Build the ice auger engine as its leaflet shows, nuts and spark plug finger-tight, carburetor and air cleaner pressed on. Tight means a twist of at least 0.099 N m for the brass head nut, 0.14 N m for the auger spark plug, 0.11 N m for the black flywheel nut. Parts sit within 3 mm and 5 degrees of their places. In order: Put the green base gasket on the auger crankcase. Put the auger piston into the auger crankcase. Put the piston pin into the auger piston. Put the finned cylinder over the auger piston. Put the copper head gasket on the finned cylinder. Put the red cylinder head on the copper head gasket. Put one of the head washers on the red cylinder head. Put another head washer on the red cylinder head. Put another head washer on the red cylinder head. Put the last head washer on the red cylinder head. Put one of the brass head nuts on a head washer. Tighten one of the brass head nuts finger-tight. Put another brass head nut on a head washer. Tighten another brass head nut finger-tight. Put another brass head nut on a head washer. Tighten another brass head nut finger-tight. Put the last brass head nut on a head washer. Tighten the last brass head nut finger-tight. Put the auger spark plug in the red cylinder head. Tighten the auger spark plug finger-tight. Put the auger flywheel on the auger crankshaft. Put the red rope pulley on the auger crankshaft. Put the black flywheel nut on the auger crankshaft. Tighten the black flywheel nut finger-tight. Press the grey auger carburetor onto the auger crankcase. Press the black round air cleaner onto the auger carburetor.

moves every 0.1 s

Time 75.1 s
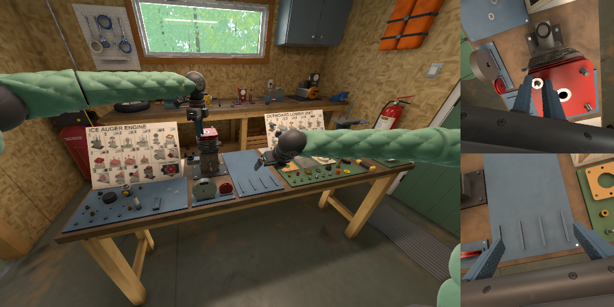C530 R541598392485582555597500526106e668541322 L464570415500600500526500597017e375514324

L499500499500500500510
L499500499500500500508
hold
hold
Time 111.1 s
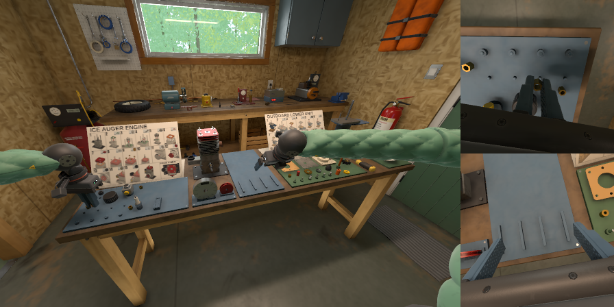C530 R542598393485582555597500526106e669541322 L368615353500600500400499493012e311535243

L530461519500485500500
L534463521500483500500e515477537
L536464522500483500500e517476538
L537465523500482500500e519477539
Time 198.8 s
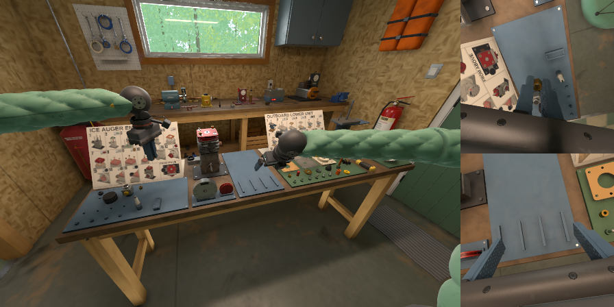C530 R542599392485582555597500526106e669541322 L425577379500600500477500403012e333523289

L538475527500492499500e535486538
L538477527500492499500
L539479528501492500500
L539481528501492500500
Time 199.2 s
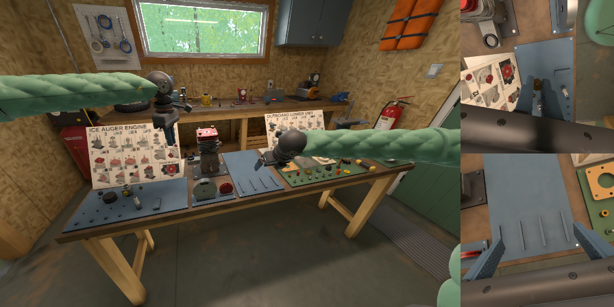C530 R541598392485582555597500526106e668541322 L442568391500600499489499401012e348516303

L540484529501491500500
L540486529501491500500
L541488529501492500500
L542490530501492500500
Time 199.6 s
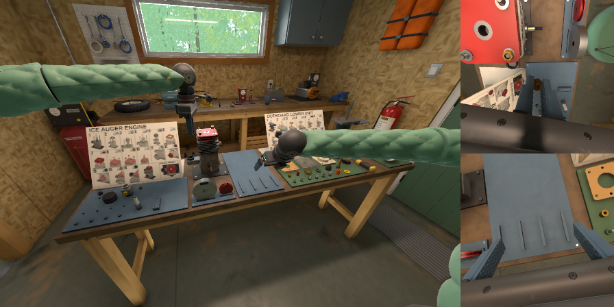C530 R541598392485582555597500526106e668541321 L460562404500600499502499400012e365512316

L540494529500491500500
L539497528500491499500
L534501524501493500500
L528503520501494500500
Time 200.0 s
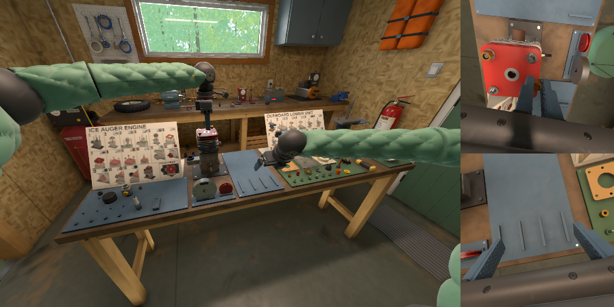C530 R541598392485582555597500526106e668541321 L476562416500600499514499401012e383511327

L519502513501496500500
L511502508501497500500
L505500503
L501499500
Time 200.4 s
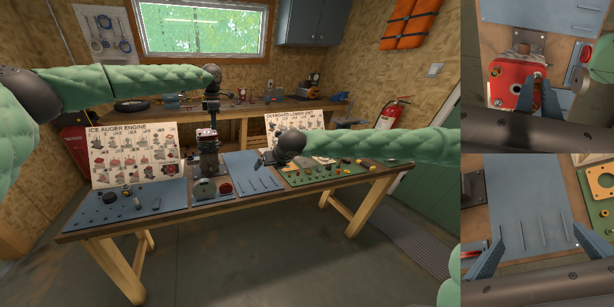C530 R541598392485582555597500526106e667541321 L480563420500600500518500402012e389512330

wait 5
L499498498
hold
hold
L499499498
hold
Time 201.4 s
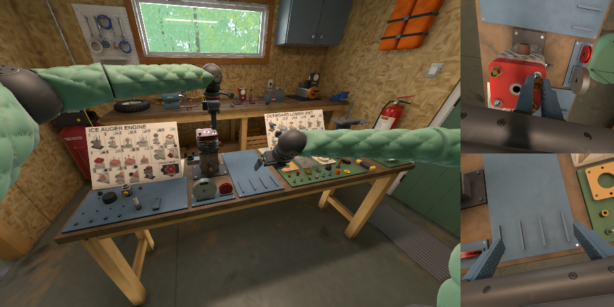C530 R541598392485582555597500526106e668541321 L480563419500600500518500402012e390512330

L499502499
L499505499500500499500
L500506498
L499505498
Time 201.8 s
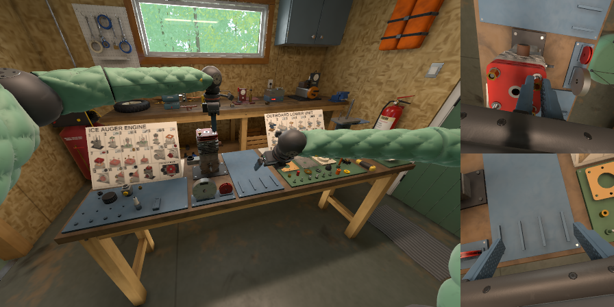C530 R541598392485582555597500526106e668541321 L480566419501600500517500402012e389513330

L499504499
L499503499500504500500
L499501498500523500500e506507505
L499499498500544500500
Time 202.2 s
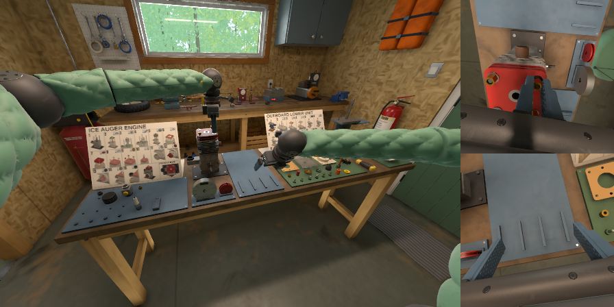C530 R541598392485582555597500526106e668541321 L480567420500600500504500400012e389514331

L499499498500555500500
L499499498500556500500
L499499498500556499500
L499499498500557499500
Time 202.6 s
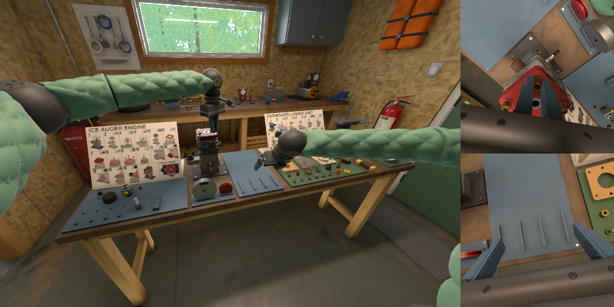C530 R541598392485582555597500526106e668541321 L480567419500600500429500430012e388519332

L498499498500556500500
L499499498500556500500
L499499498500557500500
L499499498500557499500
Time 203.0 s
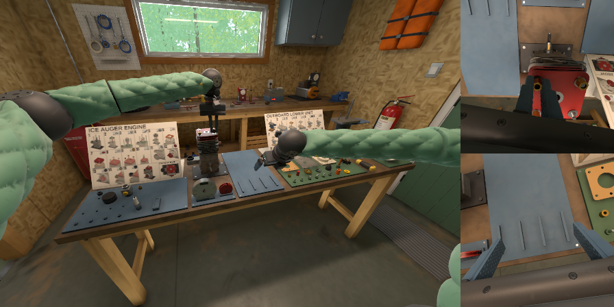C530 R541598392485582555597500526106e668541321 L480568419500600500400500504012e387524333

L498499498500557499500
L498499498500557500500
L498499498500556500500
L499499499500556500500e507509505
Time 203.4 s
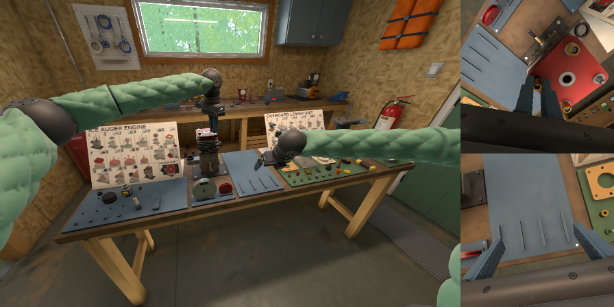C530 R541598392485582555597500526106e668541321 L480568419499600500437500578012e387528334

L499499499500556500500
L499499499500556500500
L499499499500557500500
L499499499500556499500
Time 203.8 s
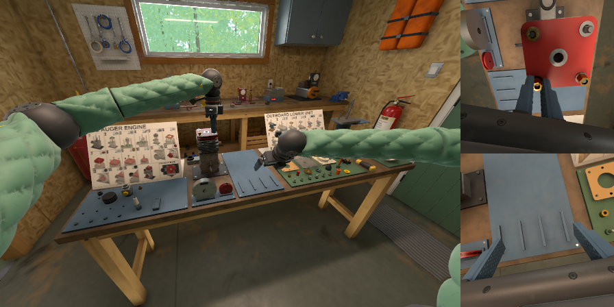C530 R541598392485582555597500526106e668541321 L480568420499600500515500599012e387531335

L499499499500557500500
L499499499500557500500
L499499498500556500500
L499499498500557500500
